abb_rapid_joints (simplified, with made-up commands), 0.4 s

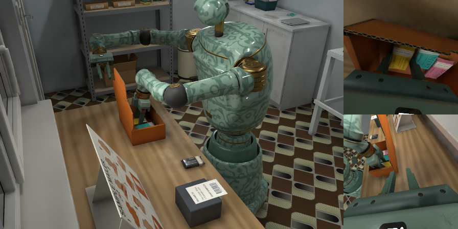R joints 95 58 -73 79 -73 90 -99, 595 -254 190, 5 81 -58, 100 -5 3, 30. L joints 99 -1 -98 89 -139 99 -119, 493 -81 21, 21 0 -98, 2 100 0, 49. Torso joints 191. Base. Camera 858 1191 827, -33 -79 -51, -92 39 -1
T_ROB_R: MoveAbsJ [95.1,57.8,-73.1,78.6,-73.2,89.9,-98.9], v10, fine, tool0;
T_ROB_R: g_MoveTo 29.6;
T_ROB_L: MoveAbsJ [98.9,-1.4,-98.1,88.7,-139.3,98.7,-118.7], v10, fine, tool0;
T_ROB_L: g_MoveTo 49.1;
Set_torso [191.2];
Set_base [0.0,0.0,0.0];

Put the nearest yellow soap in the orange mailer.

T_ROB_L: MoveAbsJ [99.3,-1.5,-97.9,88.6,-138.9,99.0,-119.0], v10, fine, tool0;
T_ROB_L: g_MoveTo 64.1;
Set_base [0.0,-0.1,0.0];
